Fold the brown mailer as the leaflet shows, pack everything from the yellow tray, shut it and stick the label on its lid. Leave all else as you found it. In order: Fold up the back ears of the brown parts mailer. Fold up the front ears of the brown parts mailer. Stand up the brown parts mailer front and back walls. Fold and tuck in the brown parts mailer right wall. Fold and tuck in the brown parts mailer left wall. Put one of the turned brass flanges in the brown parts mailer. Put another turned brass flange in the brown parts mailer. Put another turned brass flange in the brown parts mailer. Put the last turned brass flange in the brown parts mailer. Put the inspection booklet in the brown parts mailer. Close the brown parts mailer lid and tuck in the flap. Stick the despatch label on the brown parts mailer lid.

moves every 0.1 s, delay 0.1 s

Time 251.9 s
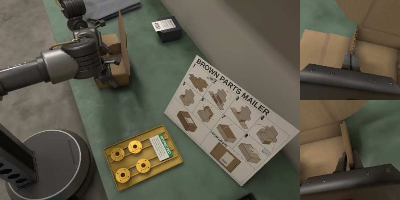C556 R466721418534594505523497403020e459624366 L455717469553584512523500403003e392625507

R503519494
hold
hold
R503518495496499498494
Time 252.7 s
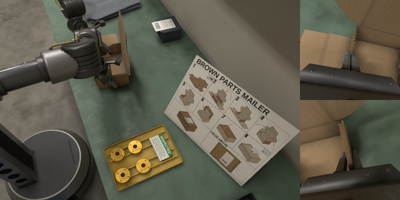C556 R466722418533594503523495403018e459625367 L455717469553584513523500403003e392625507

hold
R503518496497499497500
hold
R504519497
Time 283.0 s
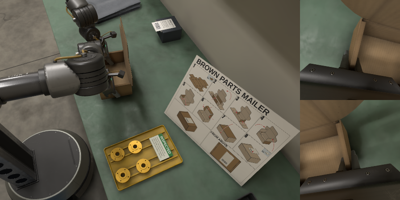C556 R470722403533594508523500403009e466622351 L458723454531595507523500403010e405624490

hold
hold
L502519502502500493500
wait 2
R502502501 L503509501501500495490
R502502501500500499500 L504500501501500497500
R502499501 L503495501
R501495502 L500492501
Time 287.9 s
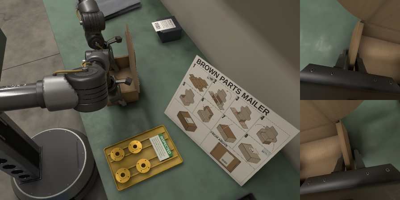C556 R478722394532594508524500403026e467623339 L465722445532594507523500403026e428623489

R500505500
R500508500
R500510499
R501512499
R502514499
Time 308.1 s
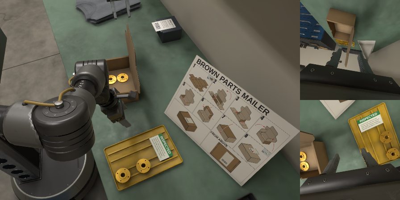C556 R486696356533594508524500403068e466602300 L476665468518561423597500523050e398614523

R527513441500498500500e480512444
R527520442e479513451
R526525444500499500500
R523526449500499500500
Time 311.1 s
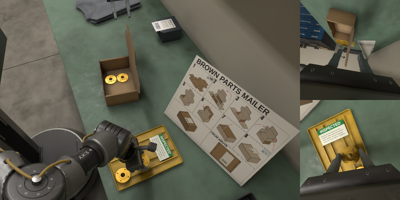C556 R501711323533594509525500403055e455613270 L476666468518561423597500523050e398614523

R480467545
R478480550e518482542
R476490554
R476496558499501500500
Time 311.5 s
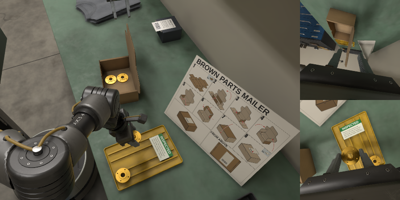C556 R493697341533594509524500403055e461604282 L476665468518561423597500523050e398614523

R478499560
R482500561499500499500e512496568
R486500561499500498500
R490499562498500497500
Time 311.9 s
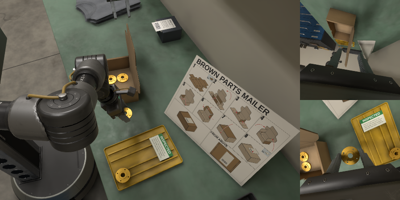C556 R484696366533594507523499403055e468602308 L476666468518561423597500523050e398614523

R493499562498500497500
R495499562498500497500
R496500562498499497500
R497505554498499496500e484505559
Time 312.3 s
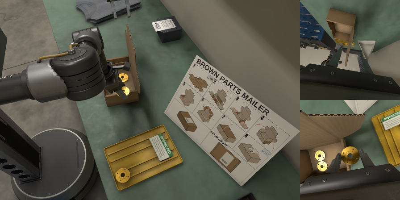C556 R480696392537593504523495403055e466603338 L476665468518561423597500523050e398614523

R497513545498500497500
R498526528499500498500
R499538513
R501545502
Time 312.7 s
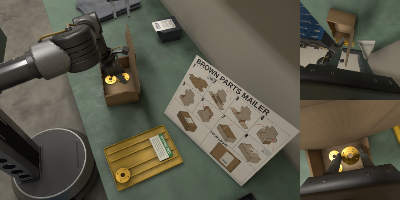C556 R479702412540592501523491403055e460608359 L476666469518561423597500523050e398614523

R501544499
R500536498
R500524499500500499515
R500513499500500500510
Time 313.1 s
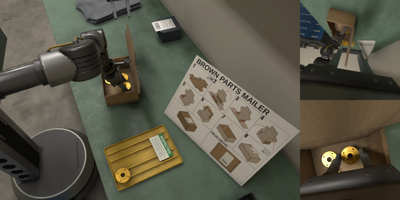C556 R479720412541591502523491403055e459622362 L476666468518561423597500523050e398614523

hold
hold
R501498499
R501476499
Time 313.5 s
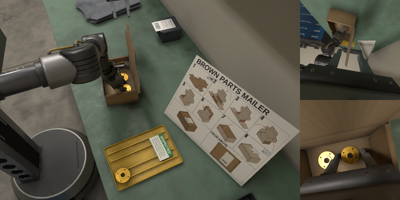C556 R479723412541591502523492403065e458624362 L476665468518561423597500523050e398614523

R500452499500500500503
R499442495e505455491
R499448487
R499464471501500502500
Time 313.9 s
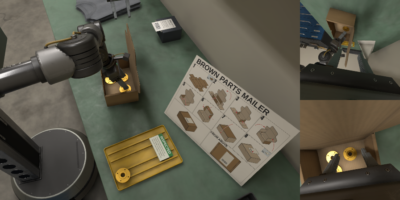C556 R479707412541591502524492403068e460612359 L476666468518561423597500523050e398614523

R499482455501500504500
R499494443501501505500
R499497438502501505500
R498498437502500505500e509493434
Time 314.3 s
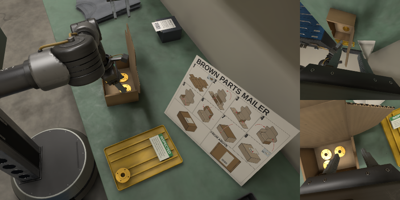C556 R478697395537593504524494403068e466603342 L476666468518561423597500523050e398614523

R497499437502500504500
R498499437502500504500
R500500438
R503500437
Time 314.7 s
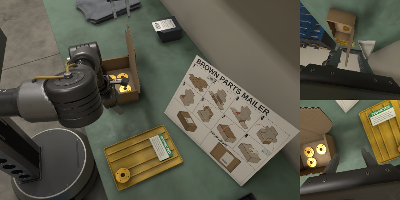C556 R478696369532595507524499403068e468602313 L476665468518561423597500523050e398614523

R505501438500500501500
R506504440501500500500e479506435
R506509440e474508436
R505515441500499499500
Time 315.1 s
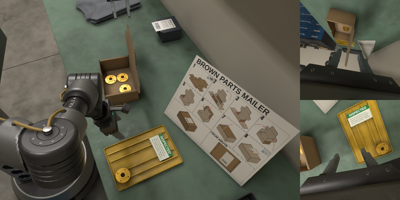C556 R480697343531595508524500403068e462603284 L476665468518561423597500523050e398614523

R505520443
R506524443500500498500
R506523447
R503515467
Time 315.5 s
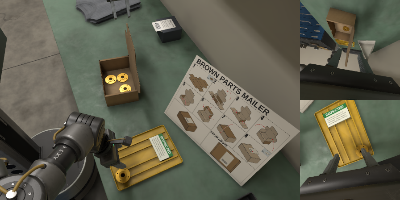C556 R482705319532594508525500403068e448611260 L476665468518561423597500523050e398614523

R501505488
hold
hold
hold
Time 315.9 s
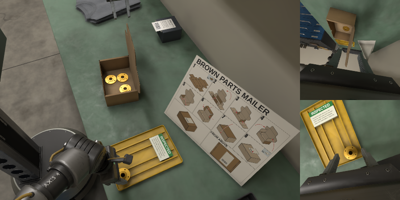C556 R483709310533594508525500403068e443614253 L476665468518561423597500523050e398614523

hold
R500517500500499500500e504507503
R500532501500498500500e506514505
R500532501
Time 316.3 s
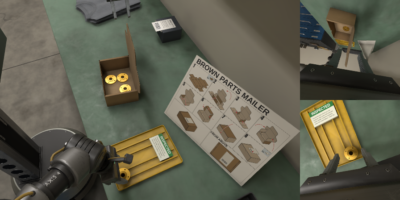C556 R483711310533594508525500403068e443615254 L476665468518561423597500523050e398614523

R501522500
R500511500
hold
R499501500
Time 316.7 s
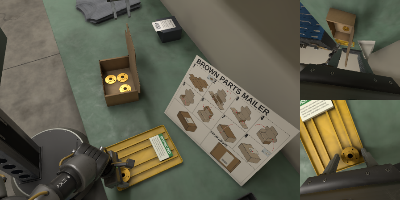C556 R484721311533594509526500403068e445620256 L476665468518561423597500523050e398614523

R499501500500500500481
hold
hold
hold
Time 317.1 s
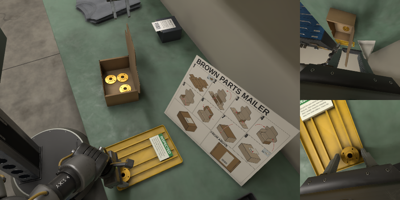C556 R483721310533594508526499404058e445620256 L476665468518561423597500523050e398614523

hold
hold
R500501500501500500493
hold
hold
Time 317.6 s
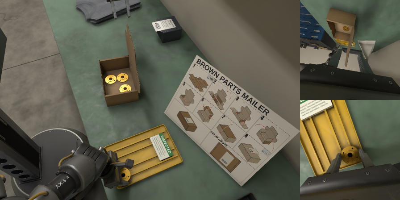C556 R483721310533594509526500404054e444620255 L476665468518561423597500523050e398614523

R500485504500500500490
R499469509
R498457522
R496454534500500501500e520470524
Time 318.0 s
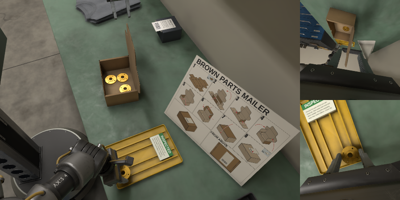C556 R483715312533594509526500404054e444617255 L476666468518561423597500523050e398614523

R496457545499501501500
R496467550
R495480557499501502500
R494490561
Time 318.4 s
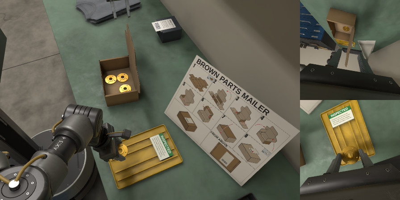C556 R481699329532594509526500403054e454606268 L476665468518561423597500523050e398614523

R492496563499501501500e528490570
R491498564e522492573
R489499564499501501500e516494576
R487499564499501501500
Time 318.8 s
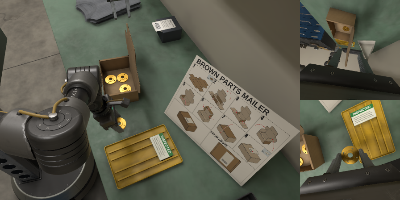C556 R478696355530595507524499403054e466602297 L476666468518561423597500523050e398614523

R486499563498500500500
R484500562497500500500e497498576
R483500562497500499500e489490578
R483500561497500499500e484491572
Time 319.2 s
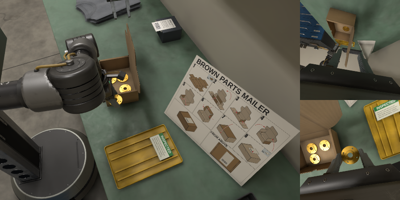C556 R472696382529596503523496403054e468601329 L476666468518561423597500523050e398614523

R484504555e482502563
R487512545498500500500
R492526529
R496538514
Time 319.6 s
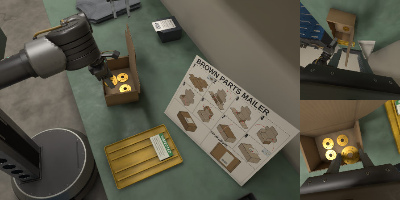C556 R466699405530595499523492403054e460601356 L476666469518561423597500523050e398614523

R499544504
R501544499
R500536499
R500526499500500499514
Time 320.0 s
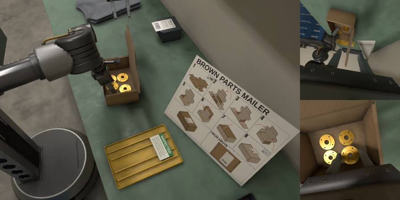C556 R465716409530595499523492403054e459615362 L476666468518561423597500523050e398614523

R500514499500500499510
R499504499500500500500
hold
R500497499
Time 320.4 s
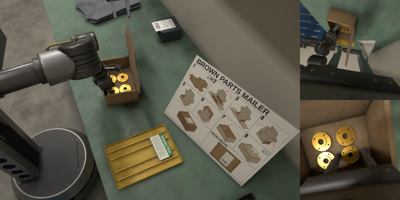C556 R465723409530595499523492403064e458620363 L476665468518561423597500523050e398614523

R500475500
R501449499499500500512
R502440493500500500500
R505447485
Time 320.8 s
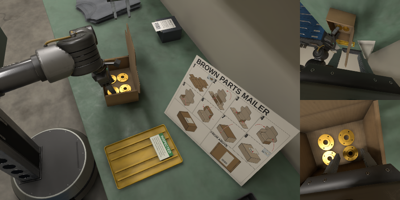C556 R465709409530595499523492403065e460608360 L476666468518561423597500523050e398614523

R512466467502500499500
R519484451503500499500
R523495441503500500500
R524498439503500500500
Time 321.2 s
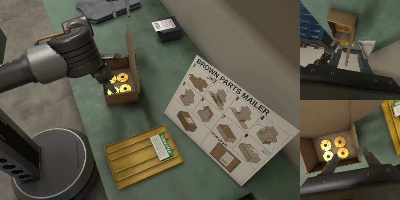C556 R469697397531595502523494403076e464601346 L476666469518561423597500523050e398614523

R524499442503503499500
R524498446503507499500e502497439
R525499453503512500500
R527499459503517501500
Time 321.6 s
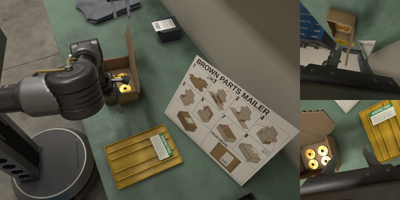C556 R480697372532595505519499402076e468600318 L476665468518561423597500523050e398614523

R529500465502523502500
R530501471501528503500
R530502476501530503500
R530504477501532503500
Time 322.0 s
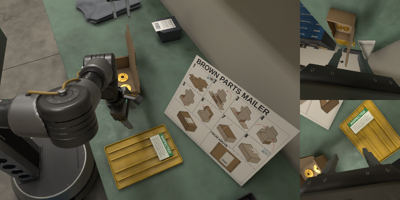C556 R492697357530595498487502401076e467601306 L476665468518561423597500523050e398614523

R530509477501532503500
R530513477501533503500e503512509
R530516478501533502500e503514512
R529518478501532502500
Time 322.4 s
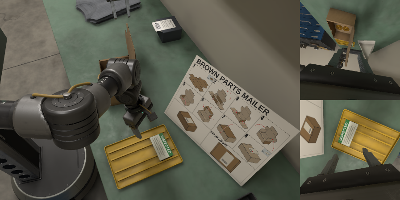C556 R505700347521597487443502418076e468606307 L476665468518561423597500523050e398614523

R529520478501532503500
R527518481502530502500
R517512488501519501500
R506504495500507500500
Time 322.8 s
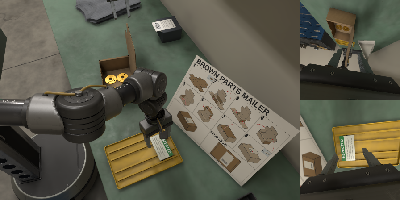C556 R517708338510598482412500452076e469615314 L476665468518561423597500523050e398614523

hold
hold
hold
hold
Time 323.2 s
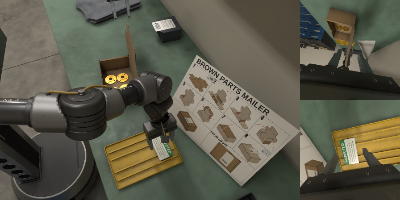C556 R518709337509598481409500458076e469616316 L476665468518561423597500523050e398614523

R502517502500501500500
R503532503
R501533502500501500500
R501522501
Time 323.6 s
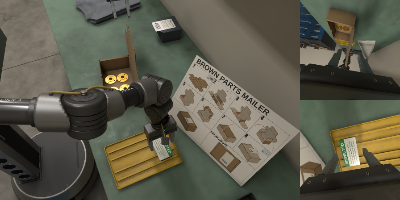C556 R519716338508598481409500459076e469621319 L476665468518561423597500523050e398614523

R500511500
R500504500
hold
hold
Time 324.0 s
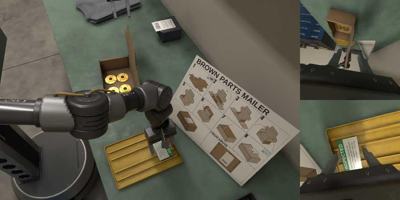C556 R519722338508598481409500459076e469626321 L476665468518561423597500523050e398614523

R500500500500500500475
R500500500
hold
hold
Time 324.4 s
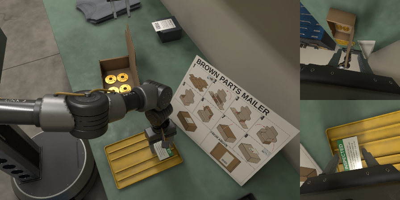C556 R519722338508598481409500459063e469626321 L476666468518561423597500523050e398614523

hold
hold
hold
R500500500500500500490
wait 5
R497485501500498500500
R494470504500494499500
